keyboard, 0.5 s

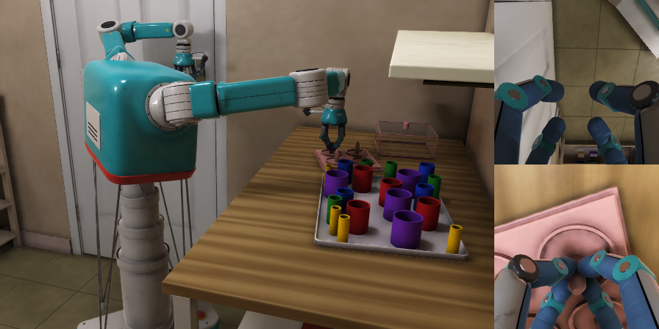R 276 432 1421, 0 100 0, 88 0 47, 7, tips 0 -10 122, 10 0 121, 0 11 121, -10 0 121. L -247 313 1860, -1 100 0, 48 0 -88, 31, tips 0 23 123, 22 0 123, 0 -22 123, -22 0 123. Base. Camera 474, 0 33 94, 100 -1 0

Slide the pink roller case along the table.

R> a28 f1 s59 x7 thumb 0 1 0 index -1 0 0 middle 0 -1 -1 ring 1 0 0
